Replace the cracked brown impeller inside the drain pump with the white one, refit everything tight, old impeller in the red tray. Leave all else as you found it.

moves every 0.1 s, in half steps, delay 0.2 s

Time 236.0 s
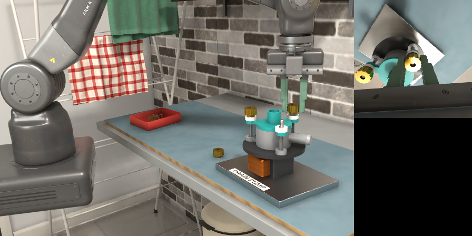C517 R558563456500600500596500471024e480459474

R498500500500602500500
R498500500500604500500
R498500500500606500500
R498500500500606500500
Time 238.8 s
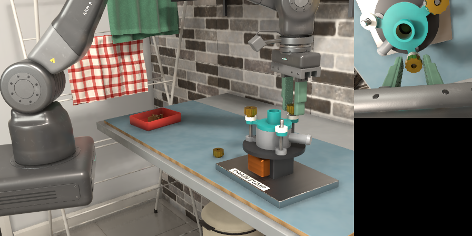C517 R559564456500600500460500592033e480459474

R498498500500386500500
R498498500500386500500
R498500500500386500500
R498500500500386500500
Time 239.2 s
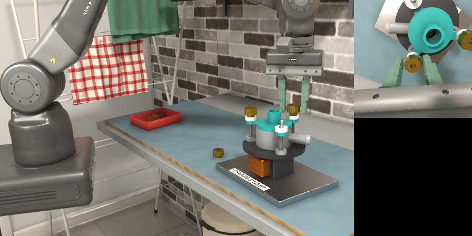C517 R559564456500600500405500532033e480459474

R498498500500386500500
R498498502500388500500
R498498502500388500500
R498498500500386500500
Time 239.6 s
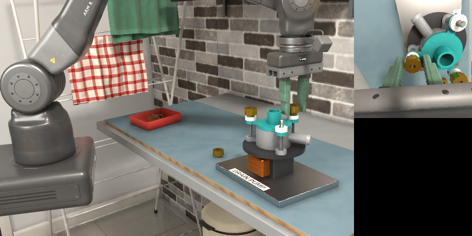C517 R558564456500600500413500451033e480459475

R498498500500386500500
R498498500500386500500
R498498502500386500500
R498498502500386500500
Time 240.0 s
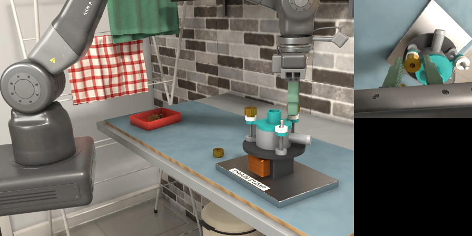C517 R558564456500600500478500403033e480459475

R498498500500386500500
R498498500500386500500
R498498500500388500500
R498498502500388500500
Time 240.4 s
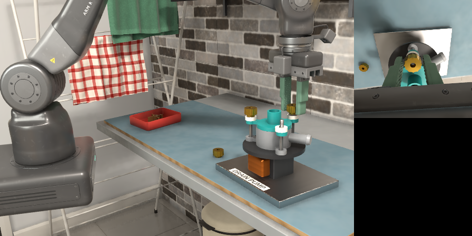C517 R558564456500600500558500418033e480459475

R498498502500386500500
R498498500500386500500
R498498500500386500500
R498500500500386500500
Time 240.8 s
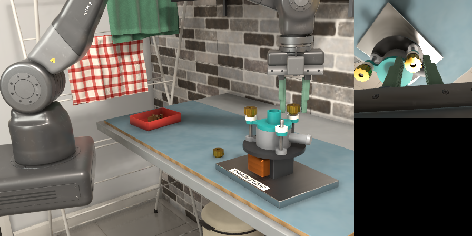C517 R559564456500600500599500488033e480459475

R498500500500386500500
R498498500502386500500
R498498500502386500500
R498498500500394498500
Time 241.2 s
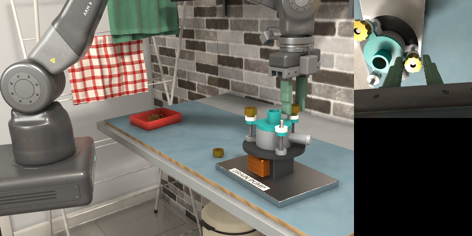C517 R559564456499600500575501566033e480459475

R498498502500434498500
R498498502500476500500
R498498500500496500500
R498498500500500500467
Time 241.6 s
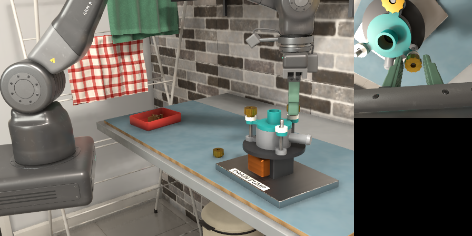C517 R559564456500600500525500597033e480459474

hold
hold
hold
hold
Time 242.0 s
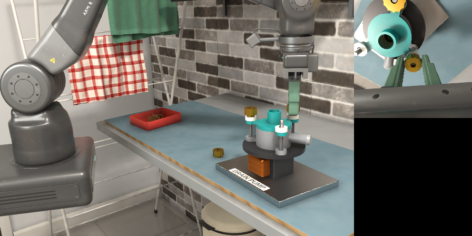C517 R559563456500600500524500597025e480459474

hold
R498500500500546500500
R498500500500592500500
R498500500500612500500
R498500500500614500500
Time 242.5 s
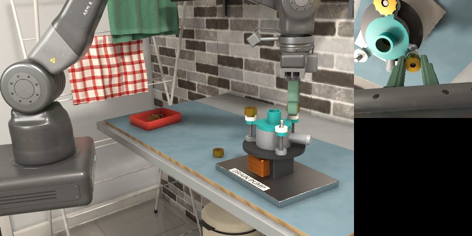C517 R559563456500600500545500589024e480459474

R498500500500614500500
R498500500500614500500
R498500500500614500500
R498500500500614500500
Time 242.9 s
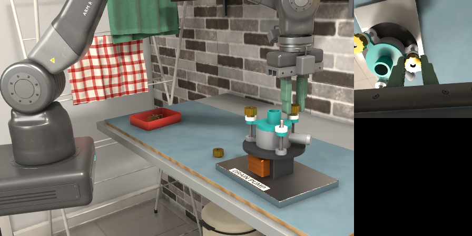C517 R559564456500600501596500527024e480459474

R498500500500614500500
R498500500500614500500
R498500500500614500500
R498500500500614500500
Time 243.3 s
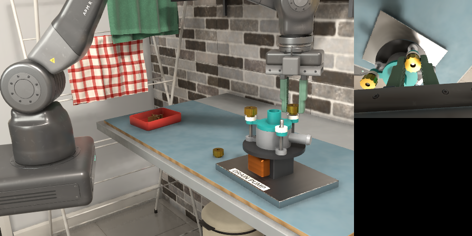C517 R559564456500600500584500446024e480459475

R498500500500614500500
R498500500500614500500
R498500500500612500500
R498500500500612500500
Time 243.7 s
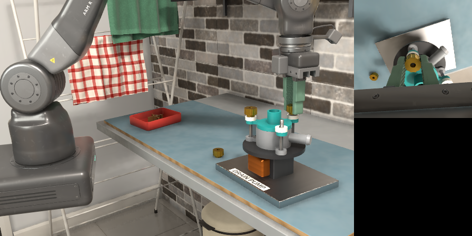C517 R559564456500600500517500401024e480459475

R498500500500614500500
R498500500500614500500
R498500500500614500500
R498500500500614500500
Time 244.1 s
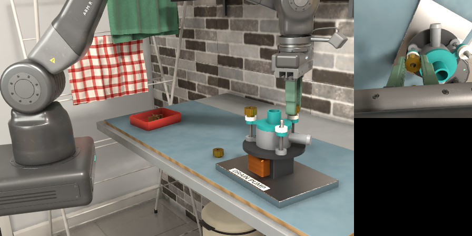C517 R559564456500600499438500421024e480459475

R498500500500614500500
R498500500500614500500
R498500500500614500500
R498500500500614500500
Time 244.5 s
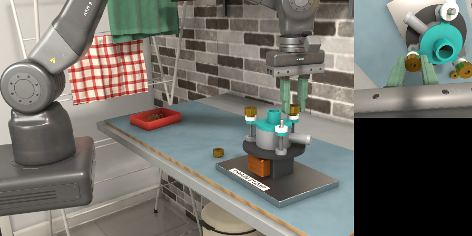C517 R559564456500600500400500493024e480459475

R498500500500614500500
R498500500500614500500
R498500500500614500500
R498500500500606500510
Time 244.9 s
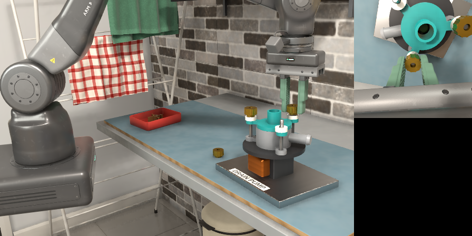C517 R559564456499600500428500569024e480459475

R498500500500568500509
hold
hold
hold
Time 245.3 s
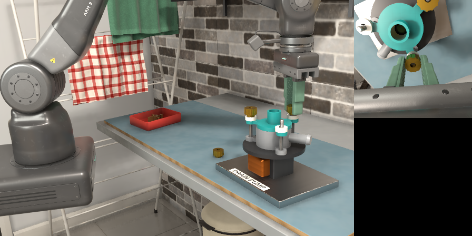C517 R559564456499600500481500598024e480459475

hold
R498496500500492500500
R498498500500454500500
R498498502500412498500
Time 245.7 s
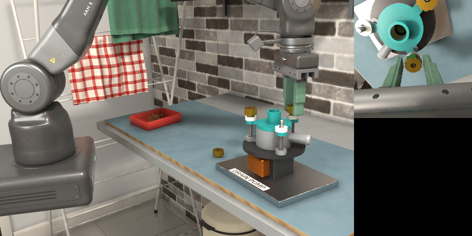C517 R559564456499600500481500598033e480459474

R498498502500390498500
R498498500500386500500
R498498500500386500500
R498498500500388500500
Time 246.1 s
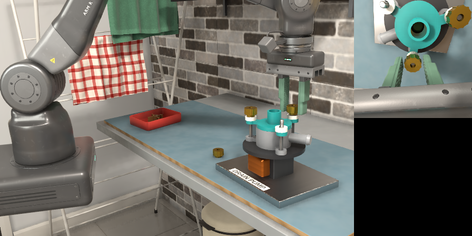C517 R559564456500600500426500567033e480459475

R498498500500388500500
R498498500500386500500
R498498502500386500500
R498498502500386500500
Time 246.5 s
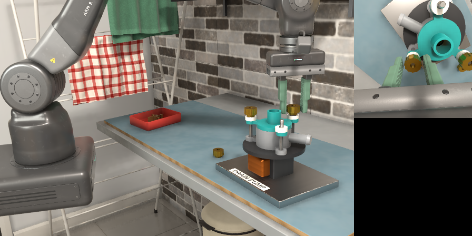C517 R559564456500600500400500491033e480459475

R498500500500386500500
R498500500500386500500
R498498500500386500500
R498498500500386500500
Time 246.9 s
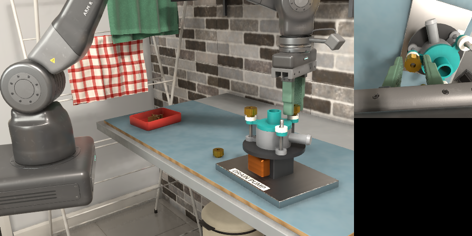C517 R559564456500600500440500420033e480459475

R498498500500388500500
R498498502500388500500
R498498502500386500500
R498498500500386498500
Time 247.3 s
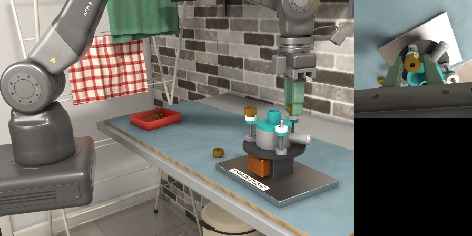C517 R559564456500600500519500402033e480459475

R498498500500386498500
R498498500500386500500
R498498502500386500500
R498500500500386500500
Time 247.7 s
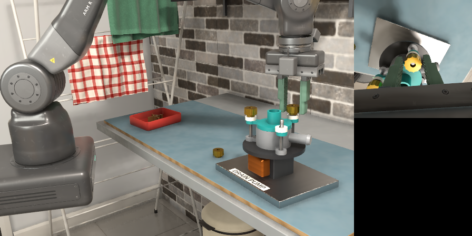C517 R558564456500600500586500449033e480459474

R498498500500386500500
R498498500500388500500
R498498500500388500500
R498500500500386498500
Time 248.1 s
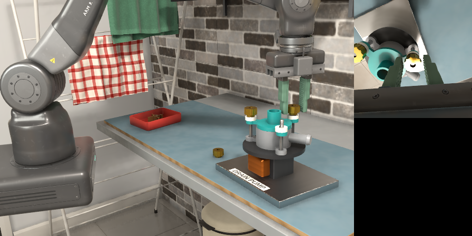C517 R559564456500600501596500529033e480459474

R498500502500386498500
R496498502500394500500
R498498500500432500500
R498498500
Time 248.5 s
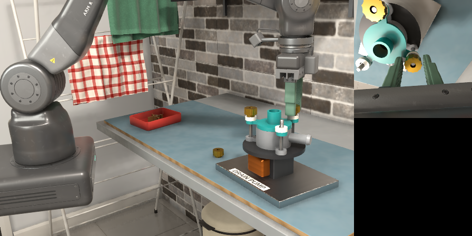C517 R559564456500600500543500590033e480459474

hold
R498498500500500500467
hold
hold
hold
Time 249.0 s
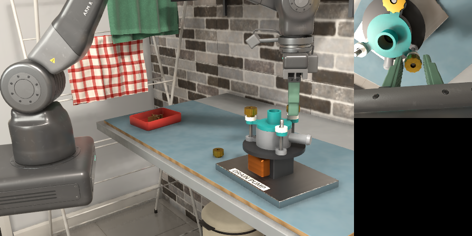C517 R558564456500600500524500597033e480459474

hold
hold
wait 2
R498498500500546500500
R498498500500594500500
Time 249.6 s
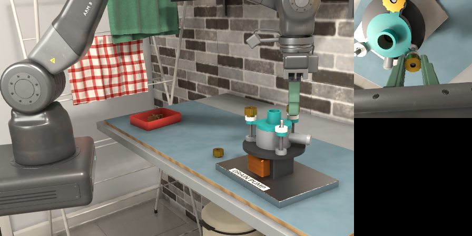C517 R559564456500600501524500597025e480459474

R498498500500612500500
R498498500500612500500
R498498500500614500500
R498498500500614500500
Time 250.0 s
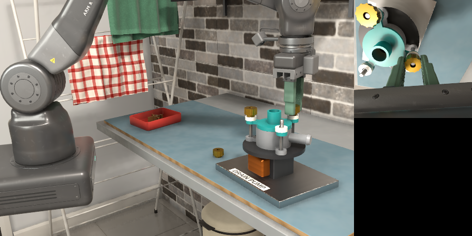C517 R559564456500600501570500571025e480459474

R498498500500614500500
R498498500500614500500
R498498500500614500500
R498498500500614500500
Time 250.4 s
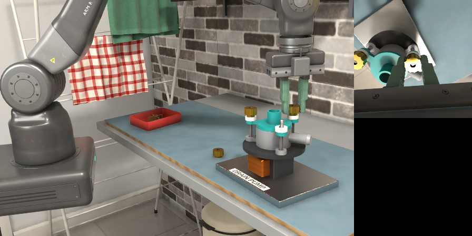C517 R559564456500600500600500496025e480459474

R498498500500614500500
R498498500500614500500
R498498500500614500500
R498498500500614500500
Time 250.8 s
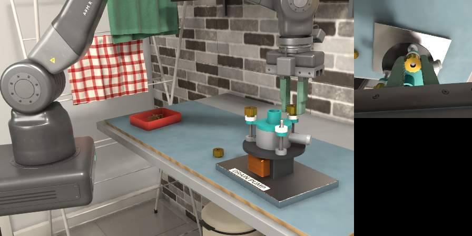C517 R559564456501600500564500423025e480459475

R498498500500614500500
R498498500502614500500
R498498500502612500500
R498498500500612500500
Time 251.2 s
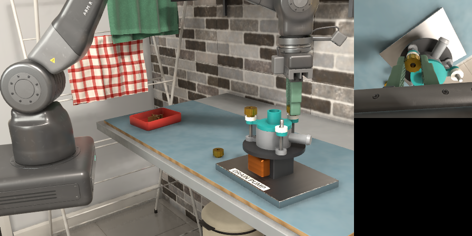C517 R559564456500600499485499401025e480459475

R498498500500614500500
R498498500500614500500
R498498500500614500500
R498498500500614500500
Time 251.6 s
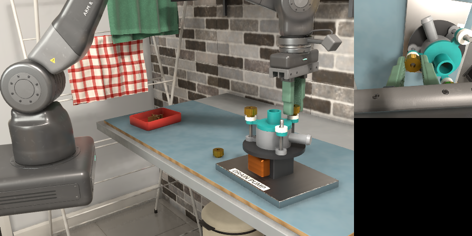C517 R559564456500600499417500444025e480459475

R498498500500614500500
R498498500500614500500
R498498500500614500500
R498498500500614500500
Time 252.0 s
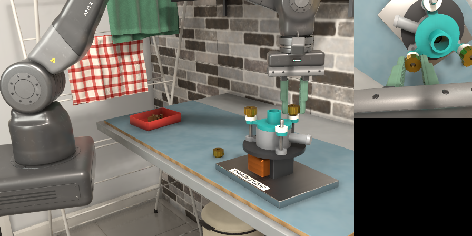C517 R559564456499600500403500524025e480459475

R498498500500614500500
R498498500500606500510
R498498500500568500508
hold
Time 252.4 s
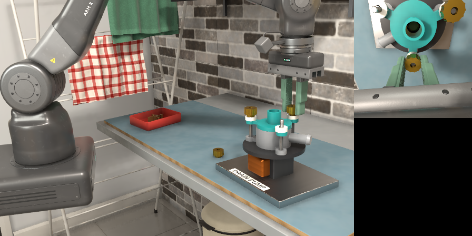C517 R559564456499600500453500588025e480459475

hold
hold
hold
R498498500500492500500
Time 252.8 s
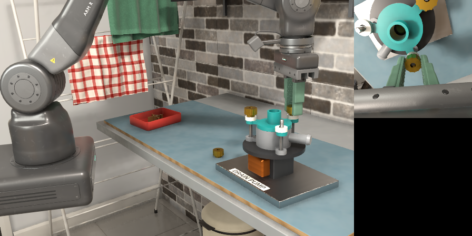C517 R559564456499600500481500598025e480459475

R498500500500456500500
R496500502500416500500
R496498502500394500500
R498498500500390498500
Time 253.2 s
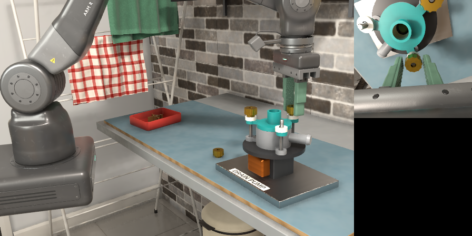C517 R559564456499600500468500595033e480459474

R498498500500390498500
R498498500500390500500
R500498502500390500500
R500498500500392500500
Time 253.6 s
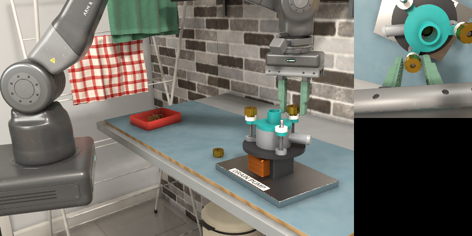C517 R558564456500600500410500544033e480459475

R498498500500392500500
R498498500500390500500
R498498500500390500500
R498498500500390500500
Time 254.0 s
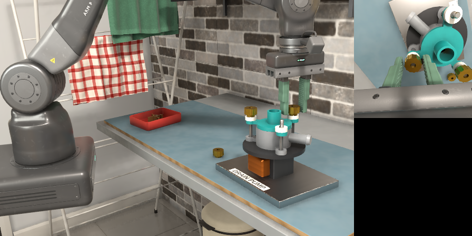C517 R559564456500600500406500466033e480459475

R498498500500390500500
R498498502500390500500
R498500502500390500500
R498500502500390500500
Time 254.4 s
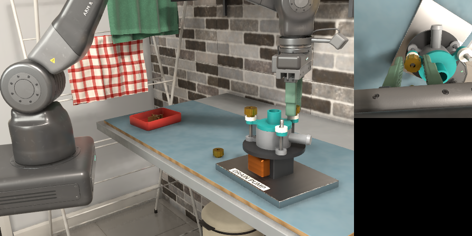C517 R559564456500600500459500409033e480459475

R498498500500390500500
R498498500500392498500
R498498500500392498500
R498498500500390500500
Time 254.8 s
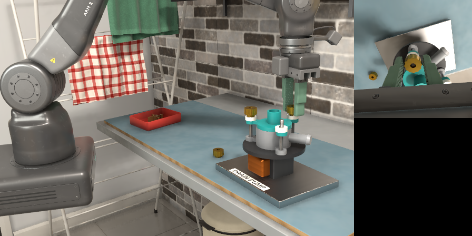C517 R559564456500600500538500408033e480459475

R498498500500390500500
R498498500500390500500
R496498500500390500500
R498498502500390500500
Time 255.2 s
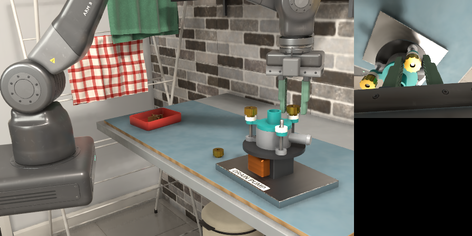C517 R559564456500600501593500463033e480459474

R498500502500390498500
R498500500500398498500
R498498500500436500500
R498498500500476500500
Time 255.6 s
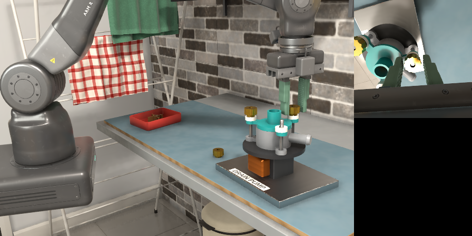C517 R559564456500600501591500542033e480459474

hold
R498498500500500500467
hold
hold
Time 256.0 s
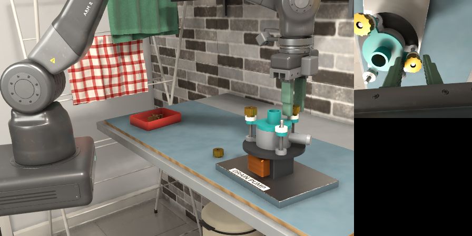C517 R559564456500600501575500566033e480459474

hold
hold
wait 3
R496498502500546500500
R496498502500592500500
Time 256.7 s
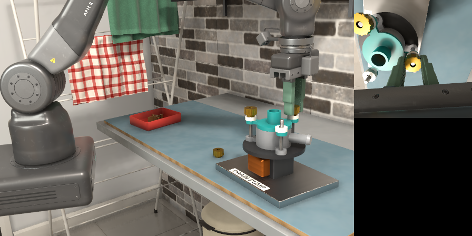C517 R559564456500600501575500566024e480459474

R498498502500612500500
R498498502500612500500
R498498502500612500500
R498498502500612500500
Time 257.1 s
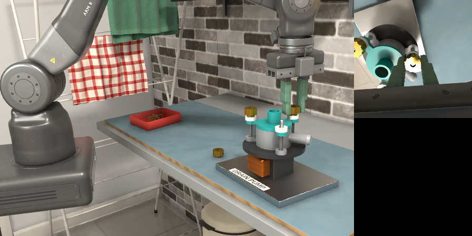C517 R559564456500600501598500519024e480459474

R498498502500612500500
R498498502500612500500
R498498500500614500500
R498498500500614500500
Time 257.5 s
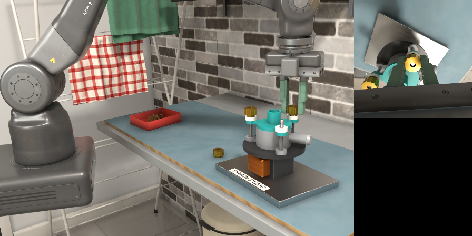C517 R558564456500600500581500441024e480459474

R498498500500612500500
R498498500500612500500
R500498500500612500500
R500498500500612500500
